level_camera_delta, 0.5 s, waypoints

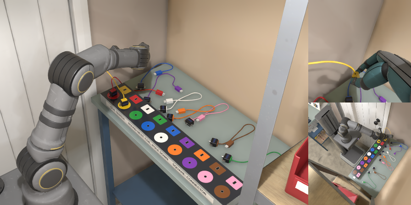R -59 821 1209, -33 82 46, 53 -24 81, 3, tips 12 28 105, 13 51 106, 5 37 55. Base. Camera 1838, 1 65 76, 100 -1 0

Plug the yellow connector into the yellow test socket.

R466516470509523539497t501509497i501492498m500500500 B500500500
